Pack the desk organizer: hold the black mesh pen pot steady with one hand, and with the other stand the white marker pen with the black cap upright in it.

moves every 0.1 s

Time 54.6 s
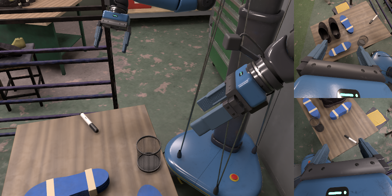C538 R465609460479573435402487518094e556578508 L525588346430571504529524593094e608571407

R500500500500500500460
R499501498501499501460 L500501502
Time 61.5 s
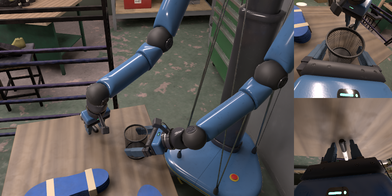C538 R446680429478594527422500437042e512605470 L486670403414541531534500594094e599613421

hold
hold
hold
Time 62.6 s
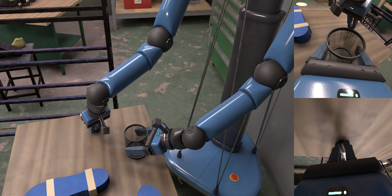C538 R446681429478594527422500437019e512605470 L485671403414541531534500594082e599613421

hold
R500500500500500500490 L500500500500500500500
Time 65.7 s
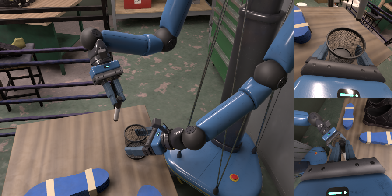C538 R477630408540564435416498446019e519614489 L485670403414541531534500594082e599613421

R516488490486502490500
R515490491487502491500
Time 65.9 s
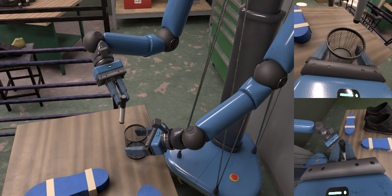C538 R481627406545551426415499448019e521615491 L485670403414541531534500594082e599613421

R513492492489501492500
R514494492491500494500
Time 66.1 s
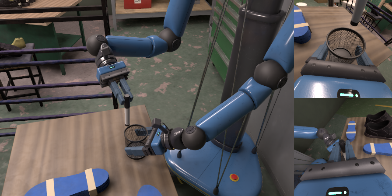C538 R484625404547541422414500449019e523616492 L485670403414541531534500594082e599613421

R514495492493500496500
R512497494
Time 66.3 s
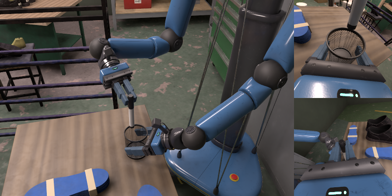C538 R487624402548537420414500449019e525616493 L485670403414541531534500594082e599613421

R508499497
R504500499
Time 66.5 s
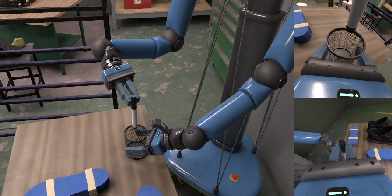C538 R490624401548535420414500449019e526617493 L485670403414541531534500594082e599613421

hold
hold
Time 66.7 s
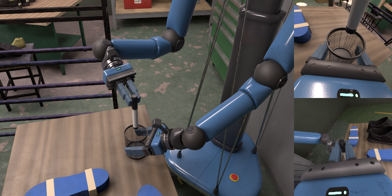C538 R490624401548535420414500449019e526617493 L485670403414541531534500594082e599613421

R499509500500501500500
R499519499
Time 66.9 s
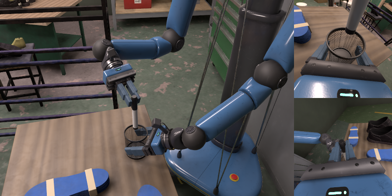C538 R490625401548535419414500449019e527617493 L485670403414541531534500594082e599613421

R500530499501501499500
R500537500
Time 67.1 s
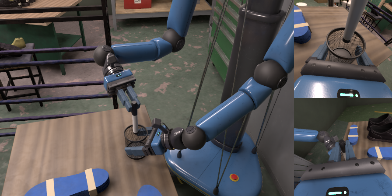C538 R490632401548535419414501450019e527617494 L485670403414541531534500594082e599613421

R500537500
R500533500
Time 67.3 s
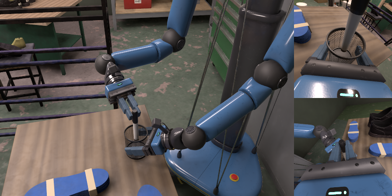C538 R490640401548535419414501450019e527617494 L485670403414541531534500594082e599613421

R500527500
R500522500
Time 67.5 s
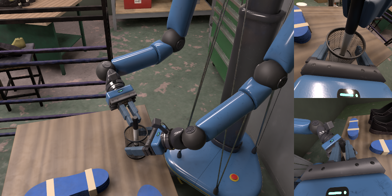C538 R490647401548535419414501450019e527617494 L485670403414541531534500594082e599613421

R500516500
R500511500
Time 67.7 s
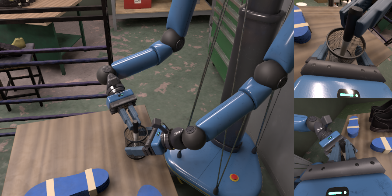C538 R490650401547535419414501450019e526617493 L485670403414541531534500594082e599613421

R500507500
R500504500
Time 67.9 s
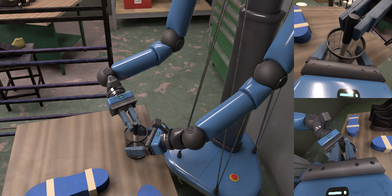C538 R490652401547535419414501450019e526617493 L485670403414541531534500594082e599613421

hold
hold
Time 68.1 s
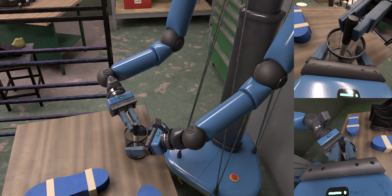C538 R490652401547535419413501450019e526616493 L485671403414541531534500594082e599613421

R500501500500500500523
hold
hold
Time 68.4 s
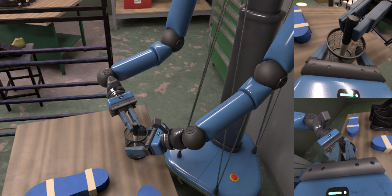C538 R490652401547535419414501450019e526616493 L485671403414541531534500594082e599613421

hold
hold
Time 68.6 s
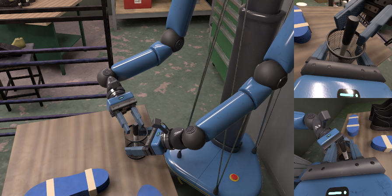C538 R490653401547535419414501450042e526617493 L485670403414541531534500594082e599613421

hold
hold
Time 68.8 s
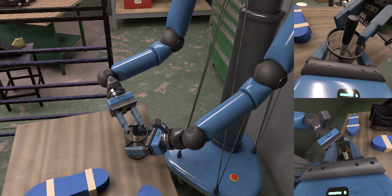C538 R490653401547535419414501450042e526617493 L485670403414541531534500594082e599613421

hold
R499497503 L500500500500500500512
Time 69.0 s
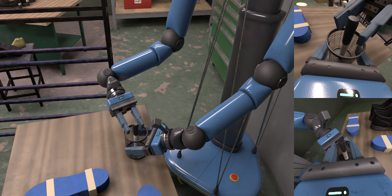C538 R490653401547535419414501450042e526617493 L485670403414541531534500594082e599613421

R497494506
R495490509
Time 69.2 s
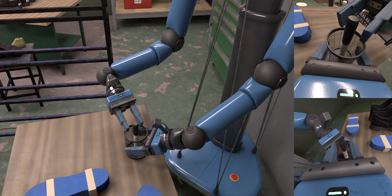C538 R489651402547535419413501450042e526617494 L485671403414541531534500594086e599613421

R494488511
R493486513
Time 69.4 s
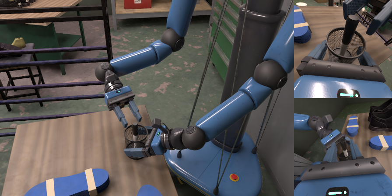C538 R487648405547535419413501450042e526617494 L485671403414541531534500594094e599613421

R492484513 L502499500
R492482513 L508496498
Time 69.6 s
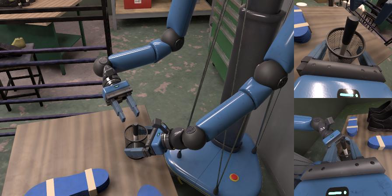C538 R486645407547535419413501450042e527617495 L485670403414541531534500594094e599613421

R493482513 L517493495
R493482512 L526488490
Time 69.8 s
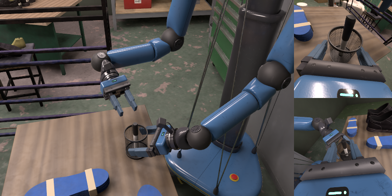C538 R483641411547535419413501450042e526617496 L490668402414541531534500594094e603614422

R494481512 L533484488
R494480511 L538480486
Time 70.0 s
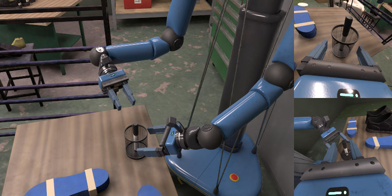C538 R482636414547535419413501450042e526617497 L498664399414541531534500594094e609617424

R494480510 L541477486
R494482509 L536477488
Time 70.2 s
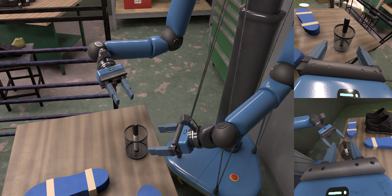C538 R481633415547535419413501450042e525617497 L505660396414541531534500594094e616618427

R496486508 L529480490
R497490505 L520484492
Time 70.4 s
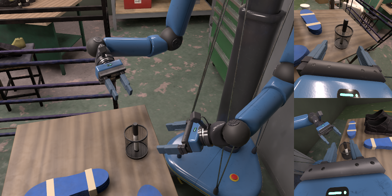C538 R480629418547535419413501450042e525617497 L513655393414541531534500594094e620619430

R498493503 L513489495
L506495498
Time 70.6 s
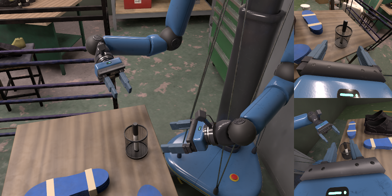C538 R479628418547535419413501450042e524617497 L516653392414541531534500594094e622619431

R500499500 L502499499
hold
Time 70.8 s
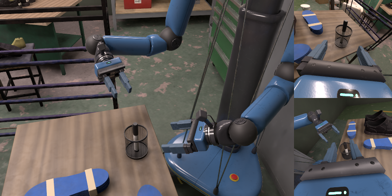C538 R479628418547535419413501450042e524617497 L516653392414541531534500594094e622619431

hold
hold
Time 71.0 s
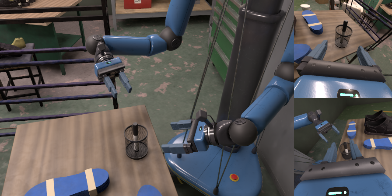C538 R479628418547535419414501450042e524617497 L516653392414541531534500594094e622619431

hold
hold
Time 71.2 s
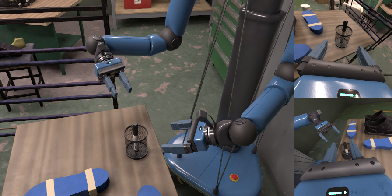C538 R479628418547535419414501450042e524617497 L516653392414541531534500594094e622619431

hold
hold
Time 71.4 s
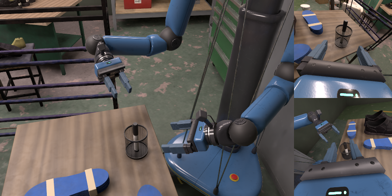C538 R479628418547535419414501450042e524617497 L516653392414541531534500594094e622619431

done
